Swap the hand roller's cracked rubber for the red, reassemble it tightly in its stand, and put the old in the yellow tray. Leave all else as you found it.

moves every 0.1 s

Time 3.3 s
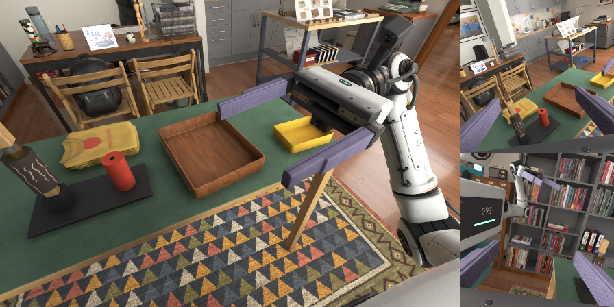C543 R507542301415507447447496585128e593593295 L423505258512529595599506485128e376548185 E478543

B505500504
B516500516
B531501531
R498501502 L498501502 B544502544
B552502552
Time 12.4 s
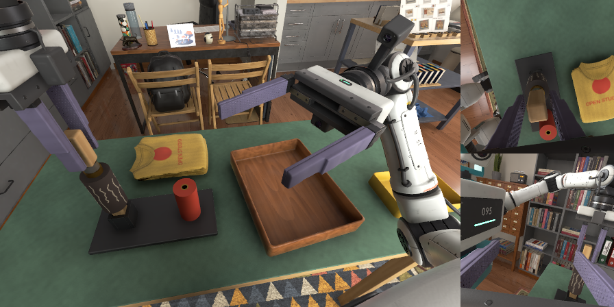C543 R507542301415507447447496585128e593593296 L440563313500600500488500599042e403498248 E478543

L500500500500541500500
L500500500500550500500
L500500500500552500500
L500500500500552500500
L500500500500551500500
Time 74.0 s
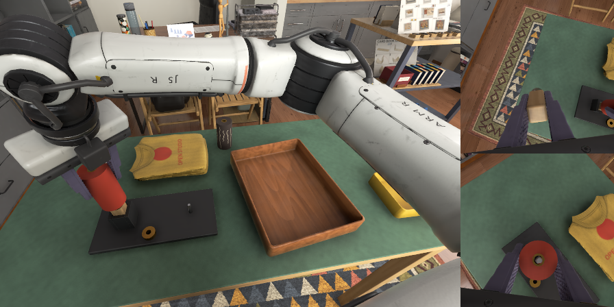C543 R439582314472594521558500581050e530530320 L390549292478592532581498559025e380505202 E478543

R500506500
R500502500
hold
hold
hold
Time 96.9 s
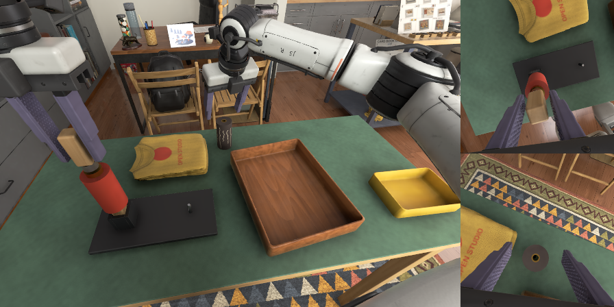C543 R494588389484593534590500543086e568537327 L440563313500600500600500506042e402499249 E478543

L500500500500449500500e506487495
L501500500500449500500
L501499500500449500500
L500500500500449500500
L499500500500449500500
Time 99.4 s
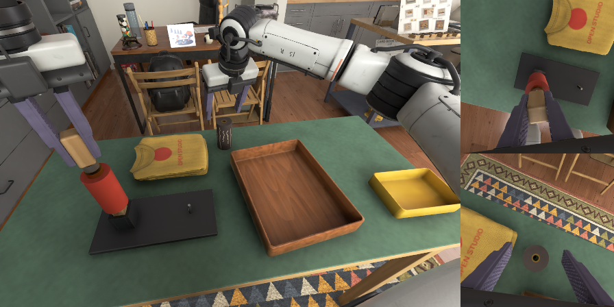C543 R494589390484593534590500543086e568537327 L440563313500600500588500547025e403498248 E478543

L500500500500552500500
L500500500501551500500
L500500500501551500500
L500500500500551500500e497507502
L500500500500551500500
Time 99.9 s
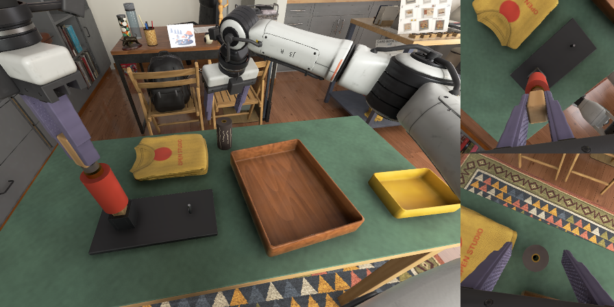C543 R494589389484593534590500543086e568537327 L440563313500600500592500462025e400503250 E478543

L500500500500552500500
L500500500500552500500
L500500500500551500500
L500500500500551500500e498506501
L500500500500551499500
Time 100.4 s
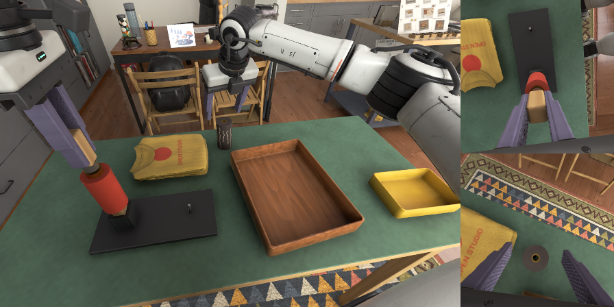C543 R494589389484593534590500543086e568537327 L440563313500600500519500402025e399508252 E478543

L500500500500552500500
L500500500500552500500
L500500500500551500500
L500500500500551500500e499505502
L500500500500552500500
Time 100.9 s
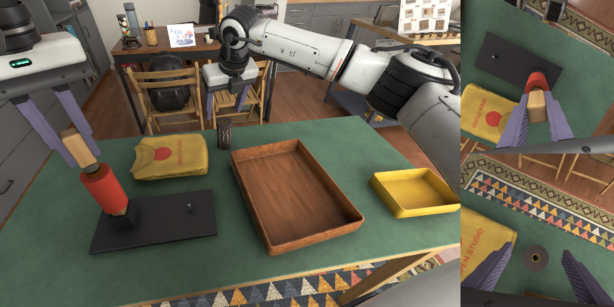C543 R494588389484593534590500543086e568537327 L440563313500600500429500429025e398512253 E478543

L500500500500548500517
L500500500500529500500
L500500500500510500500
hold
L500500500500496500500
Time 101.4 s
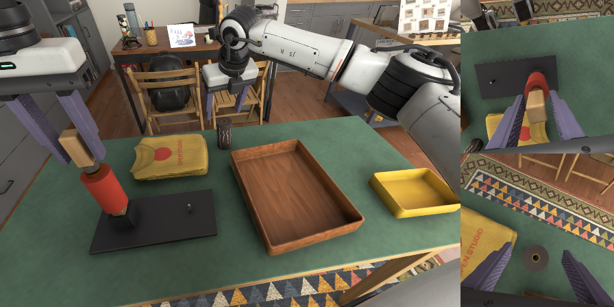C543 R494589389484593534590500543086e568537327 L440563313500600500402500478042e397514254 E478543

L500500500500478500500
L500500500500459500500e502492498
L500500500500450500500
L501500500500449499500
L501500500500449499500
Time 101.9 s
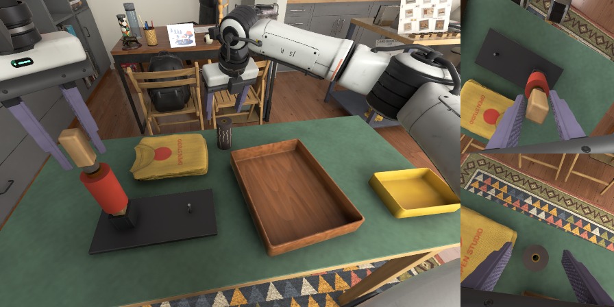C543 R494588389484593534590500543086e568537327 L440563313500600500441500419042e398511253 E478543

L500500500500448500500
L500499500500448500500e502490497
L500500500500449500500
L500500500500449500500
L500500500500449500500e503491496
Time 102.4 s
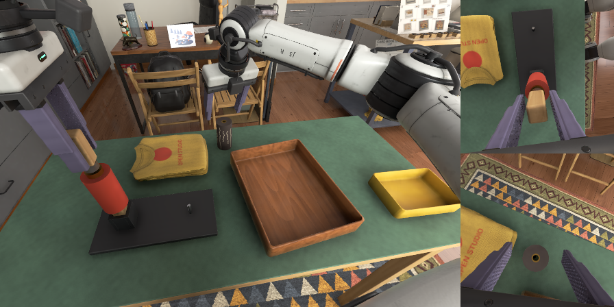C542 R494589390484593534590500543086e568537327 L440563313500600500525500403042e399507252 E478543

L500500500500449500500
L500500500500449500500
L500500500500448499500
L500500500500448500500e503489495
L500500500500449500500
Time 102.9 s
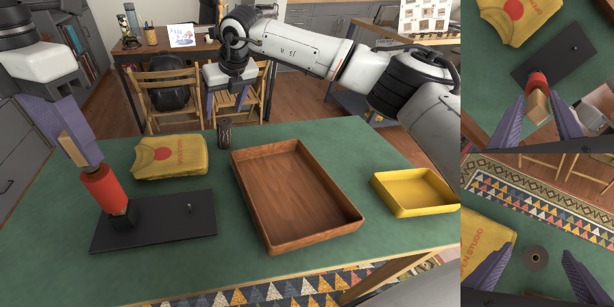C543 R494588389484593534590500543086e568537327 L440563313500600500597500477042e401502250 E478543

R500500500 L500499500500449500500
L500500500500449500500
L500500500500449500500
L500500500500449500500e507487495
L500500500500449500500
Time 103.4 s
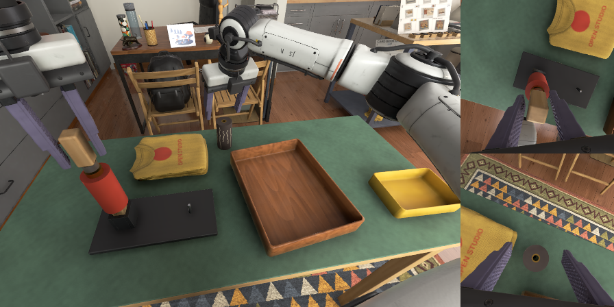C543 R494588390484593534590500543086e568537327 L440563313500600500574500568042e403496248 E478543

L500499500500449500500
L500500500500448500500
L500500500500448500500
L500500500500453500500
L500500500500471500500
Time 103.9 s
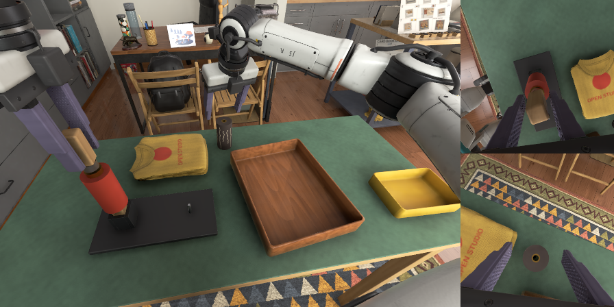C543 R494588390484593534590500543086e568537327 L440563313500600500487500599042e407490245 E478543

L500500500500490500500
hold
L500500500499500500460
L500500500499500500460
L500500500500500500460
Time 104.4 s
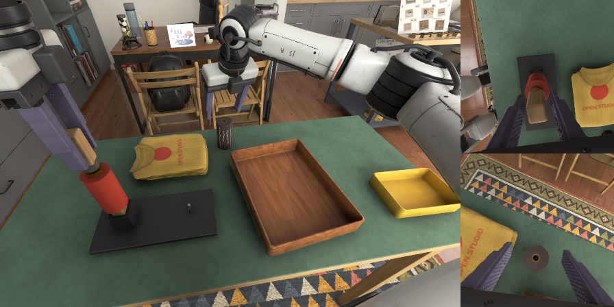C543 R494588390484593534590500543086e568537327 L440563313500600500478500597042e408490246 E478543

L500500500500500500461
hold
hold
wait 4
L500500500500522500500
L500500500500544500500e494507502
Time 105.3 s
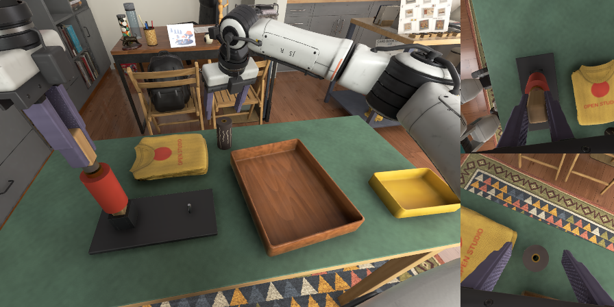C543 R494588390484593534590500543086e568537327 L440563313500600500491500600025e407491246 E478543

L500500500500551500500
L500500500500551500500
L500500500500551500500
L500500500500551500500
L500500500500552500500
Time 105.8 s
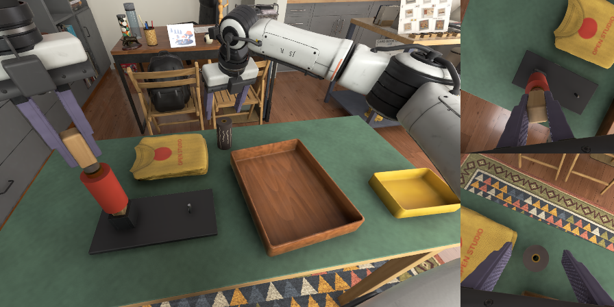C543 R494588390484593534590500543086e568537327 L440563313500600500571500571025e403497248 E478543

L500500500500552500500e494509502
L500500500500551500500
L500500500500551500500
L500500500500551500500
L500500500500551500500e496508501
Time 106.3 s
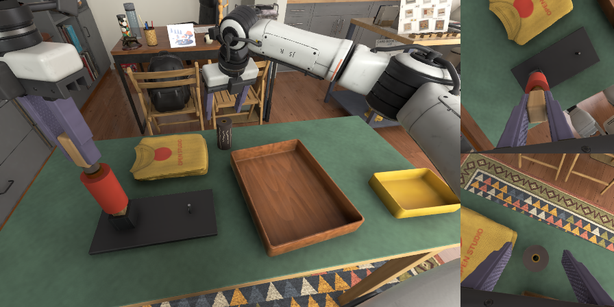C543 R494589390484593534590500543086e568537327 L440564313500600500598500480025e400503250 E478543

L500500500500552500500
L500500500500552500500
L500500500500551499500
L500500500500551500500e498507502
L500500500500551500500
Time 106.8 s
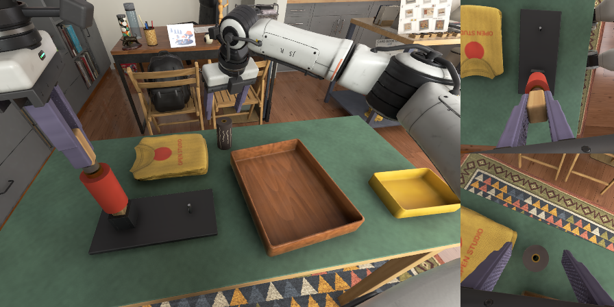C543 R494588390484593534590500543086e568537327 L440563313500600500529500404025e399507251 E478543

L500500500500552500500
L500500500500552500500
L500500500500551500500e499505502
L500500500500551500500
L500500500500551500500
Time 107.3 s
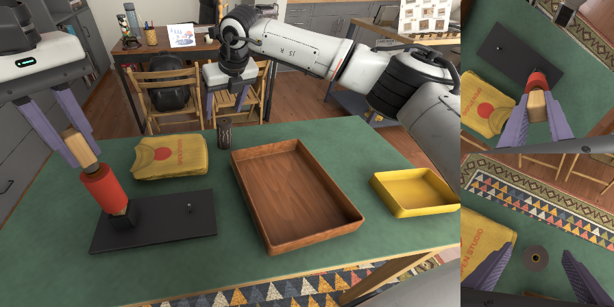C543 R494588390484593534590500543086e568537327 L440563313500600500444500417025e398511253 E478543

L500500500500552500500
L500500500500548500517
L500500500500529500500
L500500500500510500500
hold
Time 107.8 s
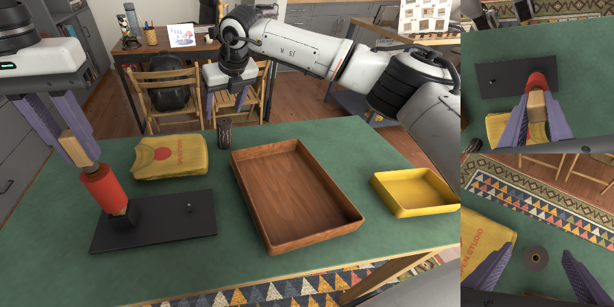C543 R494588390484593534590500543086e568537327 L440563313500600500402500478025e397514254 E478543

hold
hold
L500500500500496500500
L500500500500478500500e501494498
L500500500500459500500
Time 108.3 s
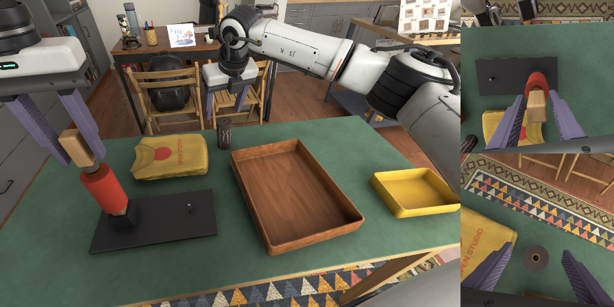C543 R494588390484593534590500543086e568537327 L440563313500600500407500464042e398513254 E478543

L500500500500451500500
L501500500500449500500
L501500500500448500500
L500500500500448500500e501491496
L500500500500449499500
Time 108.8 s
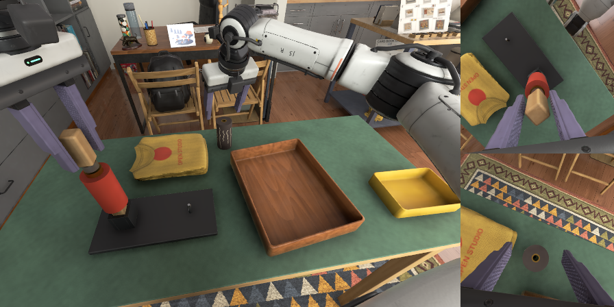C543 R494588390484593534590500543086e568537327 L440563313500600500477500403042e398509252 E478543

L500500500500449499500
L499500500500449500500
L500499500500449500500e503489496
L500500500500449500500
L500500500500449500500
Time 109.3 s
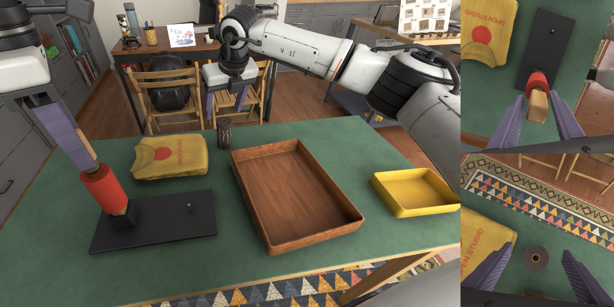C543 R494588390484593534590500543086e568537327 L440563313500600500568500426042e400505251 E478543

L500500500500448500500
L500500500500448500500
L500500500500449500500e504489496
L500499500500449500500
L500499500500449500500
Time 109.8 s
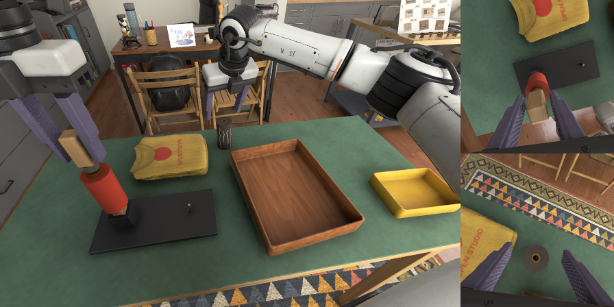C543 R494588390484593534590500543086e568537327 L440563313500600500599500515042e402500249 E478543

L500500500500449500500
L500500500500449500500
L500500500500449500500e507487495
L500500500500449500500
L500500500500448500500
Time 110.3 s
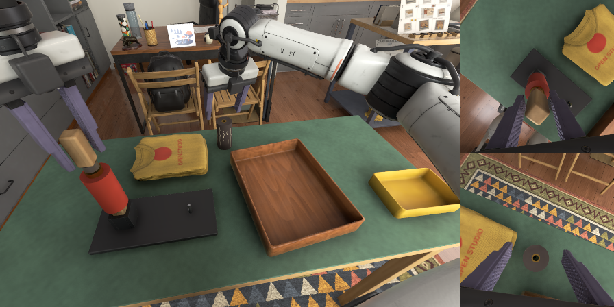C543 R494588390484593534590500543086e568537327 L440563313500600500542500591042e405494247 E478543

L500500500500448500500
L500500500500453500500
L500500500500471500500
L500500500500490500500
hold
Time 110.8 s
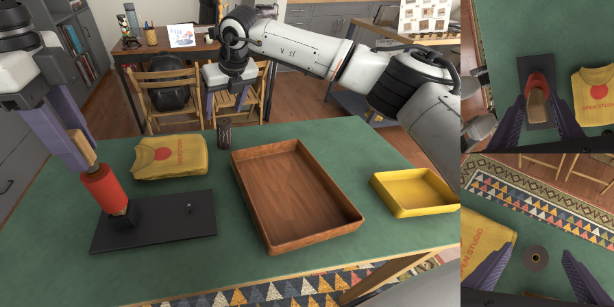C543 R494588390484593534590500543086e568537327 L440563313500600500478500597042e407490246 E478543

L500500500500500500460
L500500500500500500460
L500500500500500500460
L500500500500501500460
hold
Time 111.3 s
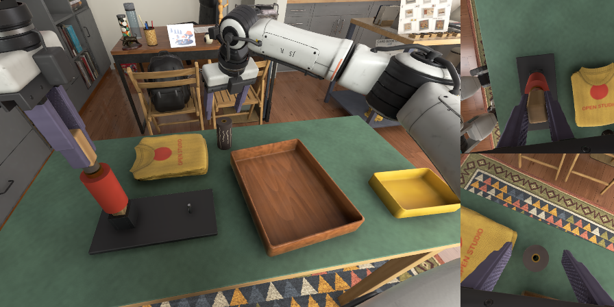C543 R494588390484593534590500543086e568537327 L440563313500600500478500598025e407490246 E478543

L500500500500500500500
L500500500500503500500
L500500500500522500500
L500500500500541500500
L500500500500549500500e494509503
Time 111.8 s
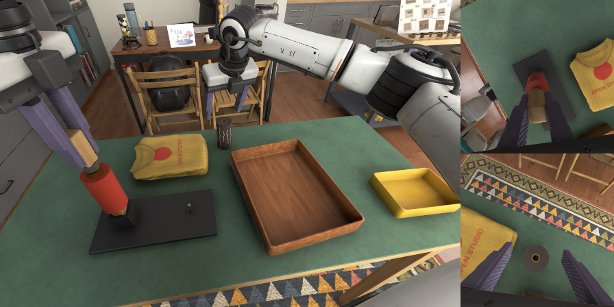C543 R494588390484593534590500543086e568537327 L440563313500600500520500598025e406493246 E478543

L500500500500551500500
L500500500500552500500
L500500500500552500500
L500500500500551500500
L500500500500551500500e495508503
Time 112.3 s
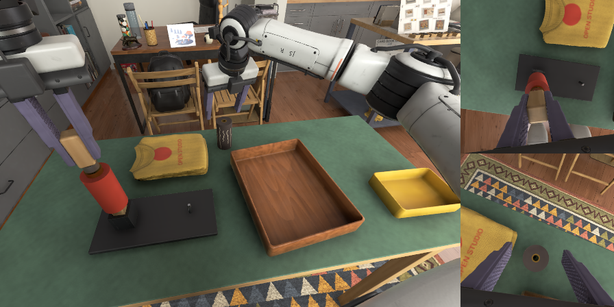C543 R494588390484593534590500543086e568537327 L440563313500600500593500538025e402499249 E478543

L500500500500551500500
L500500500501551500500
L500500500500552500500
L500500500500552500500
L500500500500551500500e497507501
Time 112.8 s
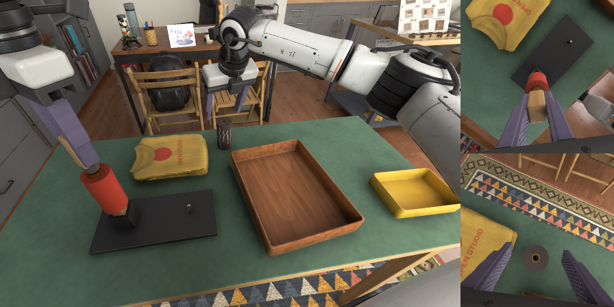C543 R494589389484593534590500543086e568537327 L440564313500600500583500444025e400504251 E478543

L500500500500551500500
L500500500500551500500
L500500500500551499500
L500500500500552500500
L500500500500552500500e499506502
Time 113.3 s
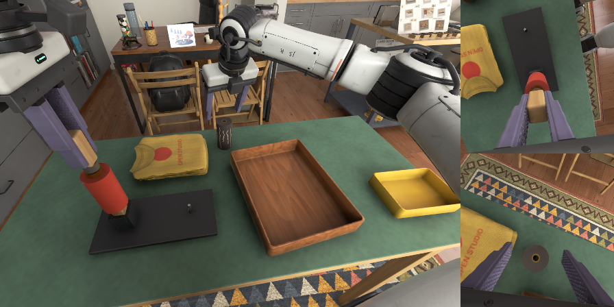C543 R494588390484593534590500543086e568537327 L440564313500600500499500400025e398509252 E478543

L500500500500551500500
L500500500500551500500
L500500500500552500500
L500500500500551500500e499505502
L500500500500551500500
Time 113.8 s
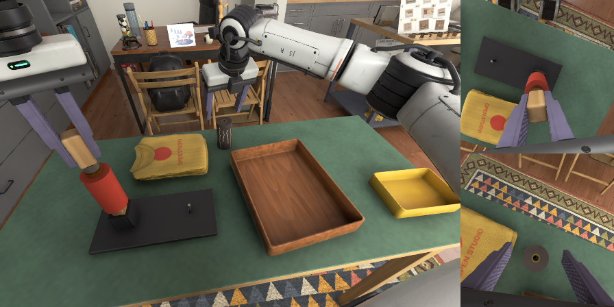C543 R494588390484593534590500543086e568537327 L440564313500600500423500437025e398512253 E478543

L500500500500548500517
L500500500500530500500
hold
hold
L501500500500500500500
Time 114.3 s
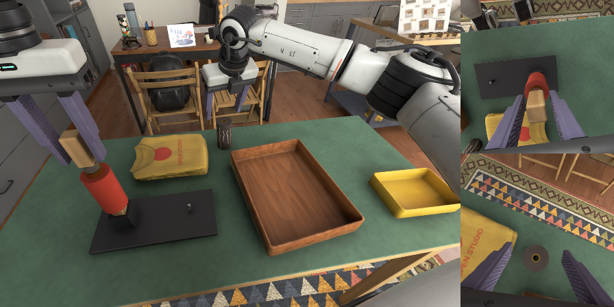C543 R494588390484593534590500543086e568537327 L440564313500600500403500478042e397514254 E478543

hold
L500500500
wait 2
L500500500500478500500
L500500500500456500500
L500500500500449500500e501491497
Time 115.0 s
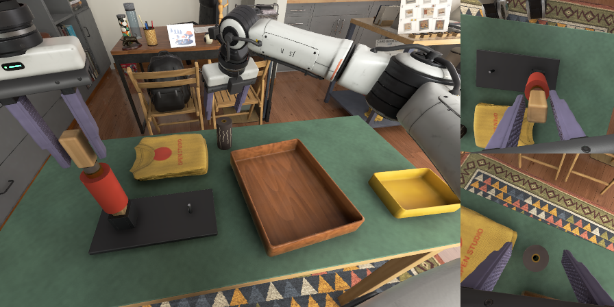C543 R494588390484593534590500543086e568537327 L440564313500600500415500448042e398514254 E478543

L500500500500449499500
L500500500500449499500
L500500500500449500500
L500500500500449500500e503490497
L500500500500449500500
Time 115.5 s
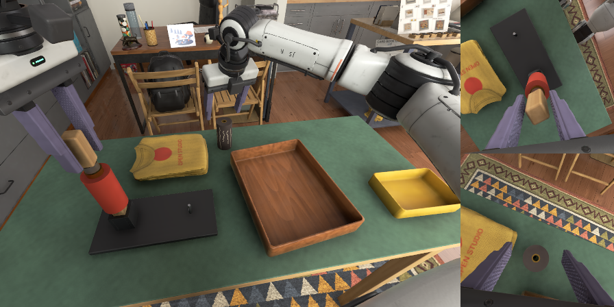C543 R494589390484593534590500543086e568537327 L440564313500600500486500401042e398509252 E478543

L500500500500448500500
L500500500500448499500
L500500500500449500500
L500499500500449500500e503489496
L500500500500449500500
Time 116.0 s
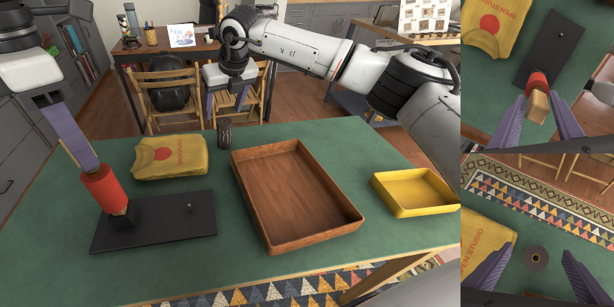C543 R494588390484593534590500543086e568537327 L440564313500600500575500433042e400504251 E478543

L500500500500449500500
L500500500500449500500
L500499500500452500500
L500500500500470500500
hold
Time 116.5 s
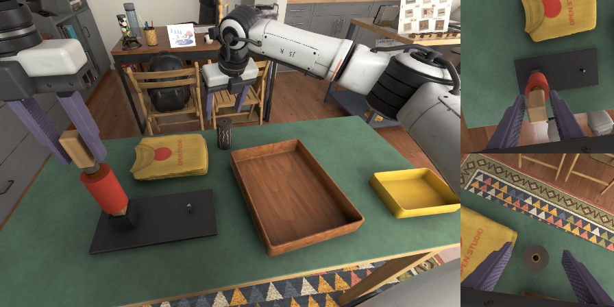C543 R494589390484593534590500543086e568537327 L440564313500600500598500521042e401501249 E478543

L500500500500499500500
L500500500500500500460
L500500500500500500460
L500500500500500500460
L500500500500500500464
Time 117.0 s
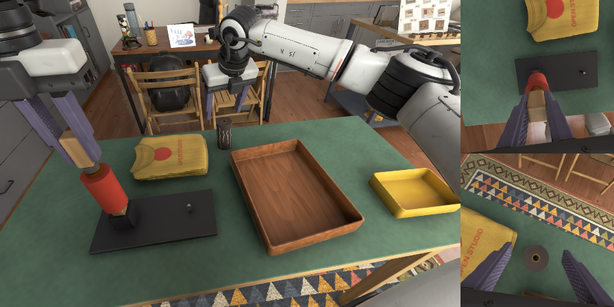C543 R494589390484593534590500543086e568537327 L440564313500600500597500523025e401501249 E478543

hold
hold
L500500500500504500500
L500500500500520500500e500501500
L500500500500538500500
L500500500500546500500
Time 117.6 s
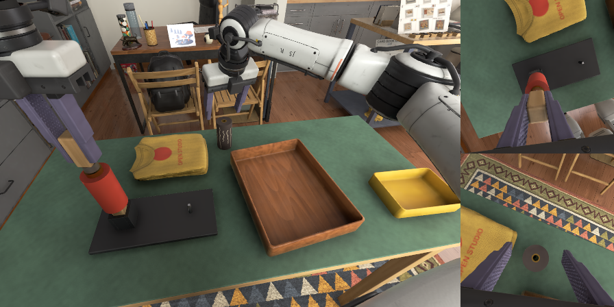C543 R494588390484593534590500543086e568537327 L440564313500600500600500492025e401502250 E478543

L500500500500547500500
L500500500500547500500
L500500500500547500500e497506501
L500500500500547500500
L500500500500547500500
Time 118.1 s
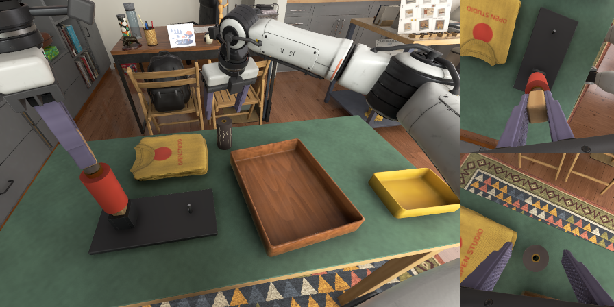C543 R494588390484593534590500543086e568537327 L440564313500600500556500417025e399506251 E478543

L500500500500547500500
L500500500500547500500
L500500500500547500500e498505501
L500500500500547499500
L500500500500547500500
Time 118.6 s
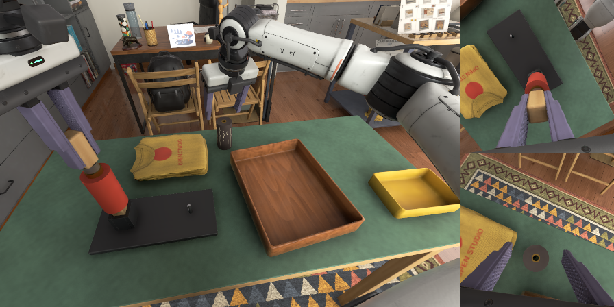C543 R494588390484593534590500543086e568537327 L440564313500600500470500405025e398510253 E478543

L500500500500543500500
L500500500500527500500
hold
hold
hold
